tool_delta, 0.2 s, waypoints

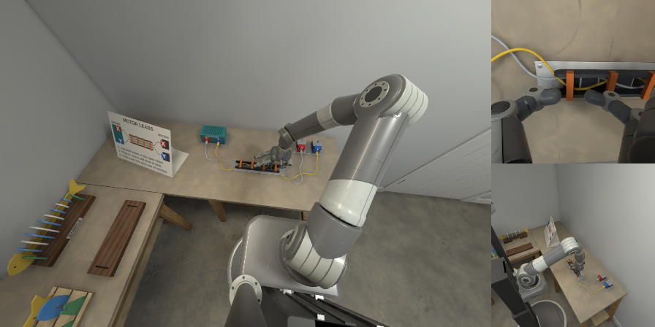R 179 842 507, -6 100 0, -99 -6 15, 33, tips 0 -29 158, 30 124 158, 0 26 160, -30 123 159. Base. Camera 1693, 0 85 53, 100 0 0

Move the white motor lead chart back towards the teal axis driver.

R492536483504504517501t500500500i500502499m500500500r500503497 B500500500
